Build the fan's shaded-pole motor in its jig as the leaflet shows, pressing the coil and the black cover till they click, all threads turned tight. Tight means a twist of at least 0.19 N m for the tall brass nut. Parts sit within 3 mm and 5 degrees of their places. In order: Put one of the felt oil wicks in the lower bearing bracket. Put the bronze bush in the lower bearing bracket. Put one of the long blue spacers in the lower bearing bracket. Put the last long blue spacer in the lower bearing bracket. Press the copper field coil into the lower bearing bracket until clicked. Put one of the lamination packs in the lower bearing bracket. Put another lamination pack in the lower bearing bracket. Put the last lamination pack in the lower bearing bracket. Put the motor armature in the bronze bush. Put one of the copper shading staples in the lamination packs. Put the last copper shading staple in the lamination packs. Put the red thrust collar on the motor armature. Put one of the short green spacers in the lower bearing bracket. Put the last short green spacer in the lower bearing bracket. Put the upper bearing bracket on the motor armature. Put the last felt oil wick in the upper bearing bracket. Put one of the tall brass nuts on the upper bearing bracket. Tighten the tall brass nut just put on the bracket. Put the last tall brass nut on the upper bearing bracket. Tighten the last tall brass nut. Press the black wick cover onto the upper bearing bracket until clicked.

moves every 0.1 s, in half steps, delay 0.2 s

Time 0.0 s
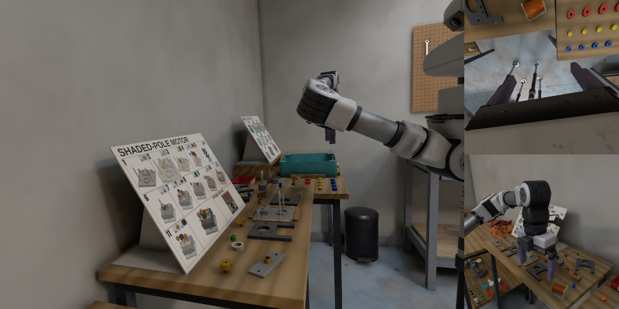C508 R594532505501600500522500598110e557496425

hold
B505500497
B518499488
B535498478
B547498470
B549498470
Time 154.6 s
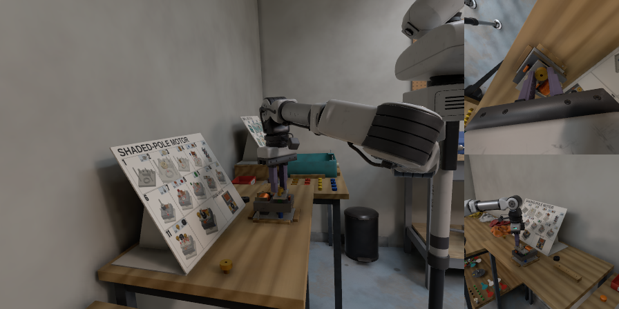C508 R531556435501600501407501463024e565513352

R500502496498622501500e499506498
R500502496498622501500e504494498
R500502496498622501500e502498499
R498502496498622501500e505490498
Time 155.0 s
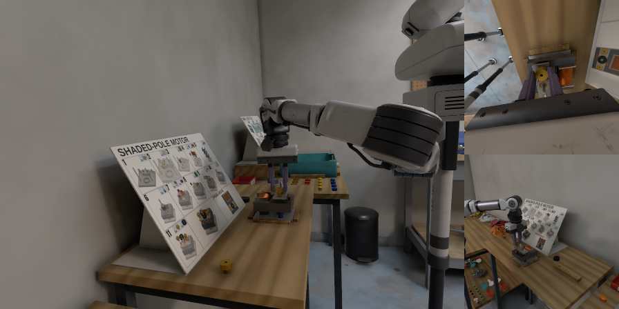C508 R531556435501600501415500553024e565513352

R498502496498622501500e501502497
R498502496501622502500e504498498
R499502498501622502500e501506497
R499502498501622502500e504498498
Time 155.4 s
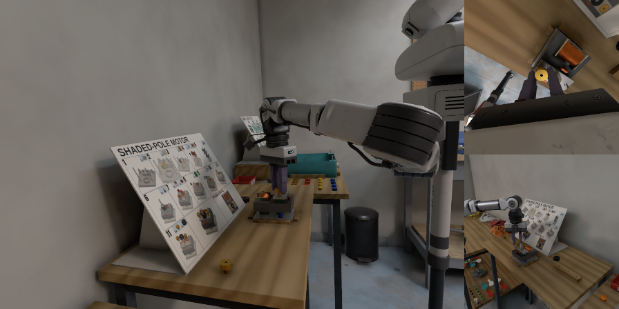C508 R531556434501600501471499596024e565513352

R499502498501622502500
R499502498500622500500
R499502498498614501510e481544502
R499502498500576500507
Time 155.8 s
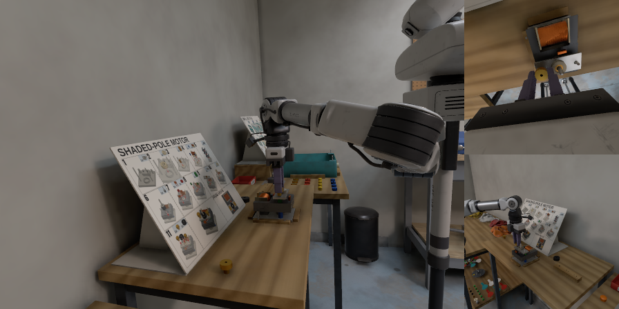C508 R531556434501600501560499580024e564516352

hold
R499502498500506500500
R500500500
hold
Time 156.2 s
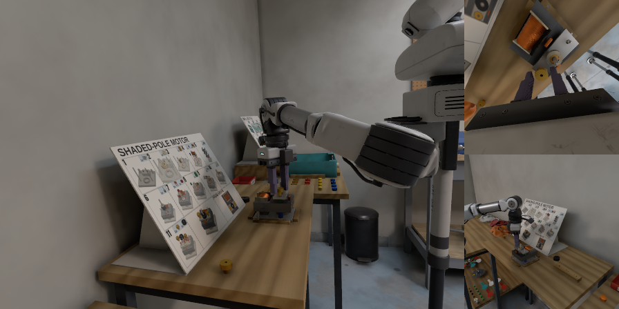C508 R531557434501600501583498556031e562520352

hold
hold
hold
R500500500500454500500
R500500500500408500500
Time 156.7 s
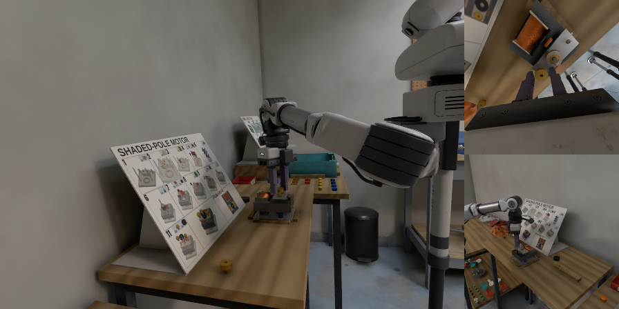C508 R531556434501600501583499556031e562520352

R500500500500382500500e524446496
R500500500500380500500
R500500500500380500500
R500500500500380500500
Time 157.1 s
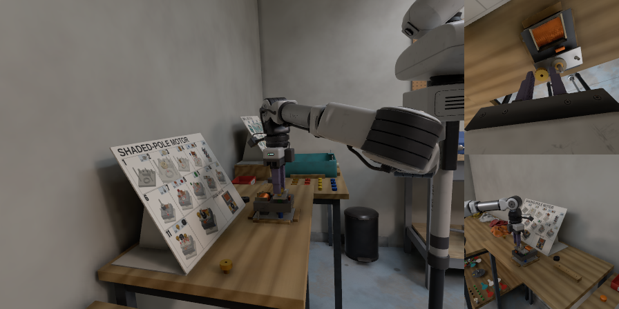C508 R531557434501600501517499599031e566511352

R500500500500380500500
R500500500502378499500e513476501
R500500500502378499500e502500499
R500500500502380499500e499504498
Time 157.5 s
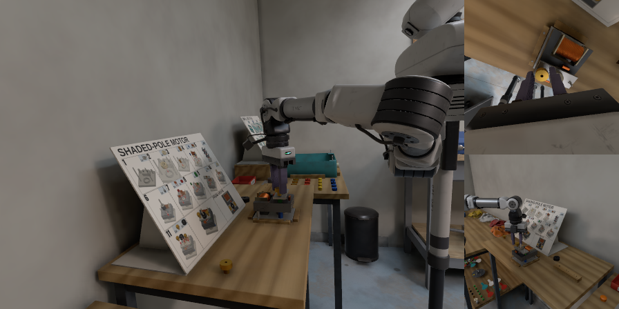C508 R531557434501600501438500579031e570502353

R500500500500380500500e497506499
R500500500500380500500e500502500
R500500500500380500500e497506499
R499500498500378500500e503494501
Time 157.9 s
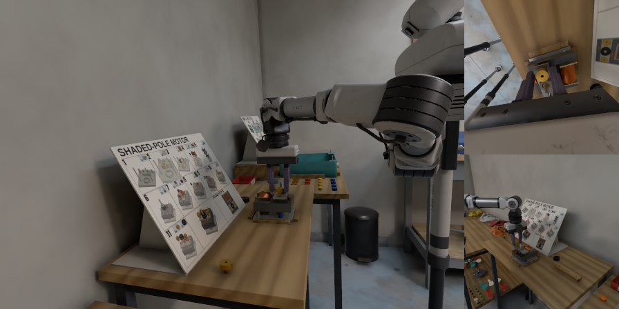C508 R531557434501600501402500519031e570503352

R500500500500378500500e500498500
R500500500500378500500e498502501
R498500501502380499500e500500500
R500500500502380499500e499506498
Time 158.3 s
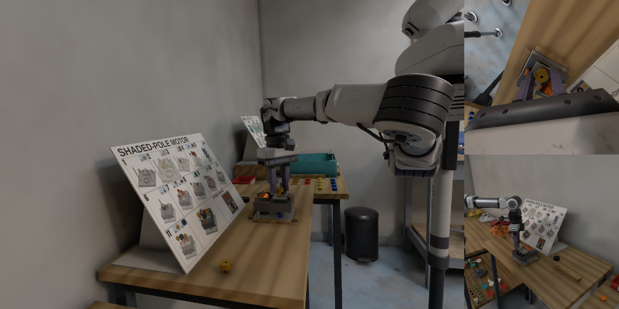C508 R531556434500600500420501440031e570503353

R500500500500380500500e500500500
R500500500500380500500e498504501
R500500500500378500500e503494501
R500500500500378500500e502498499
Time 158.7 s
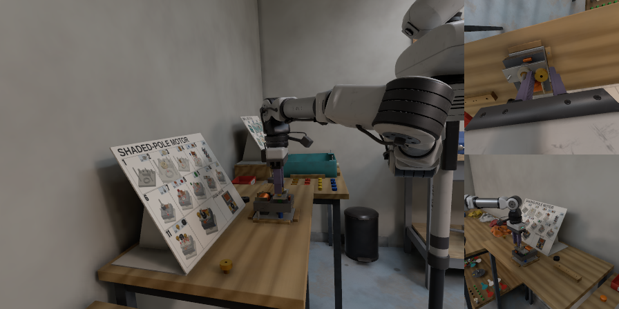C508 R531557434500600501500501400031e570503352

R500500500499380498500e498500501
R500500500502380499500e500500500
R500500500500378500500e497504499
R502500499500386500500e503494501
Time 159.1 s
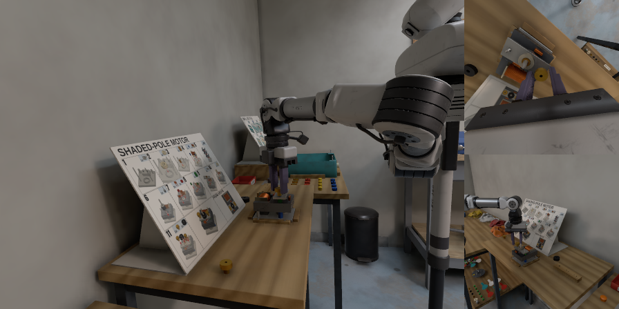C508 R531557434501600501566500425031e570503352

R500500500500426500500
R500500500500468500500
hold
R500500500500500500484
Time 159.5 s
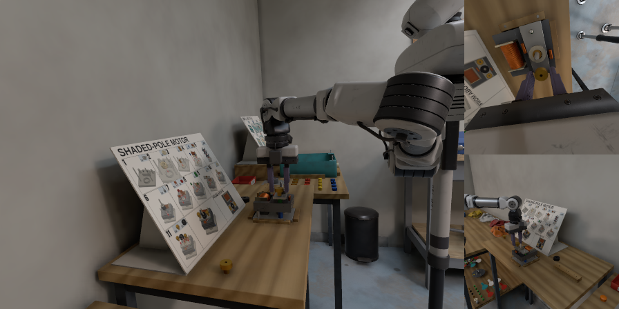C508 R531556434500600501596500471031e570502353

hold
hold
hold
hold
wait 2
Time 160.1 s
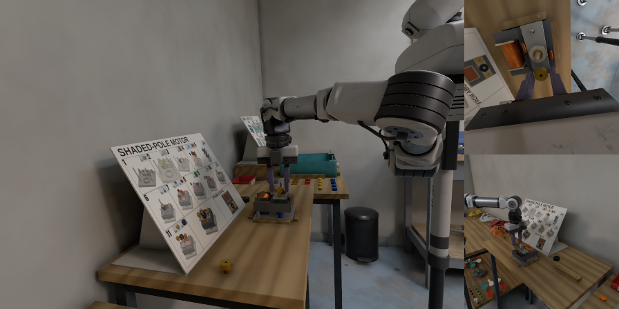C508 R531556434500600501596500471024e570502353

hold
R501500502499508498500
R500500500500544500500
R500500500500584500500
R500500500500608500500e477556493
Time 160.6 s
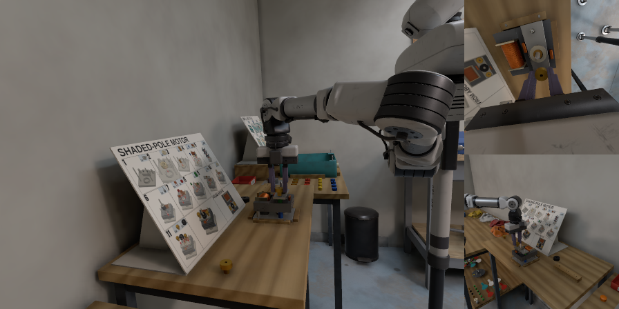C508 R531556434500600500592500461023e570503353

R502500499500614500500
R502500499500614500500e486536498
R502500499500614500500e495516498
R502500499500614500500e496512500
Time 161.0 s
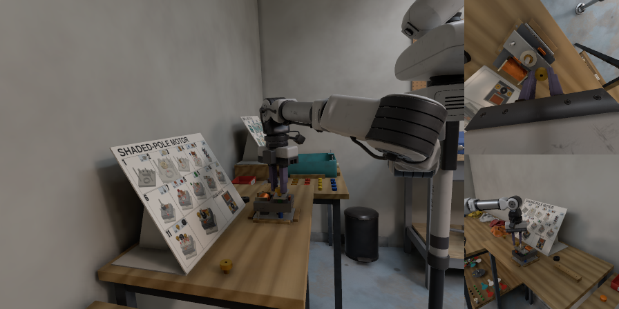C508 R531557434500600501548500413023e566512352

R502500499500614500500e500502500
R502500499500614500500e500502500
R502500499500614500500e504494498
R501500497500614500500e500502500
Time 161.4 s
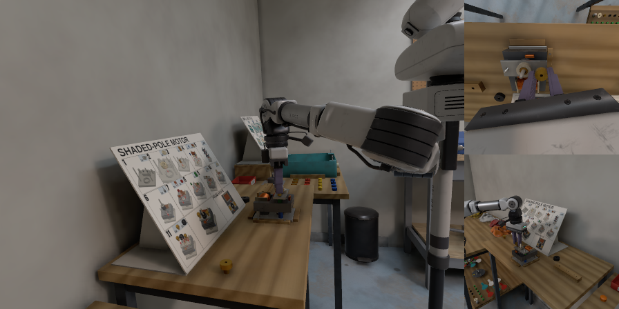C508 R531557435500600501464501407023e565513352

R501500497500614500500e504496498
R501500497500614500500e502500499
R501500497498614501500e503492501
R500500496498614501500e500500500
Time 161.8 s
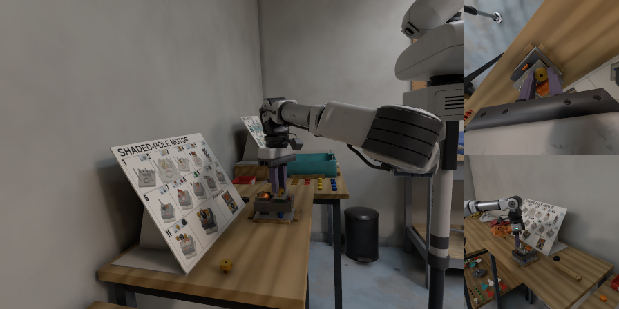C508 R531557435501600501413501451023e565513352

R500500496498614501500e504494498
R499500498500614500500e501502497
R499500498500614500500e503494501
R499500498500614500500
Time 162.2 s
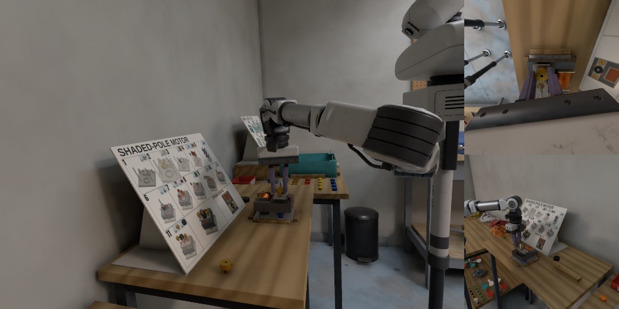C508 R531557434501600501407500536022e565513352

R499500498500614500500e502498499
R499498498501614502500e500504500
R500498500501614502500e506488499
R500498500501614502500e498504501
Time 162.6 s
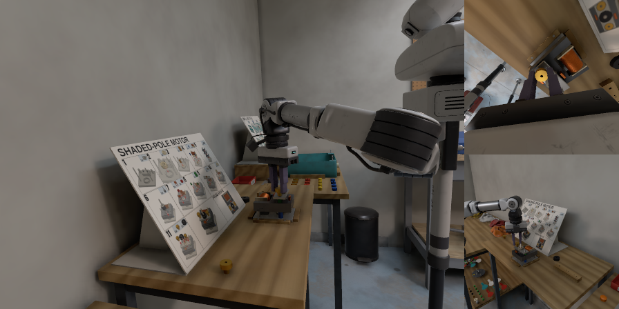C508 R531557434501600501451500587022e565513352

R500498500501614502500e504494498
R499498498501614502500e498506501
R499498498501614502500
R499498498501614502500
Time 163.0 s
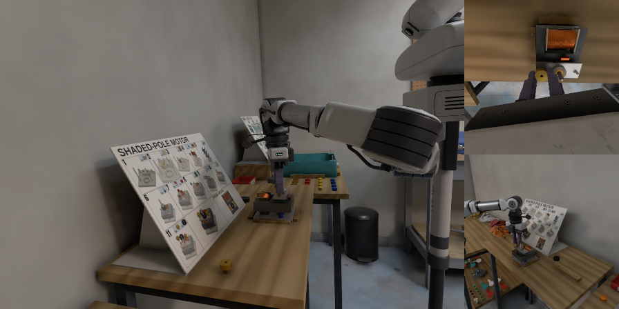C508 R531557434501600501535499593022e565513352

R499498498501608502510
R499498498501572502509
hold
hold
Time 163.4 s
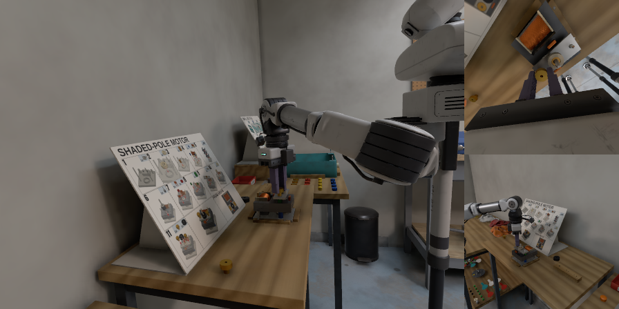C508 R531557434501600501587499550022e562521352

R500500500500500500500
hold
hold
hold
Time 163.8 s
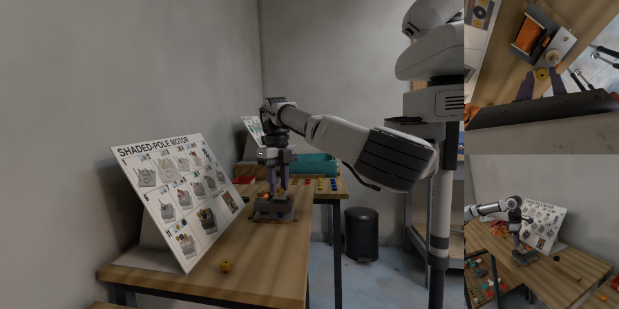C508 R531556434501600501588499548031e562522352

R502500499500456500500e510476498
R500500500500412500500
R500498500500388500500
R500500500500386500500
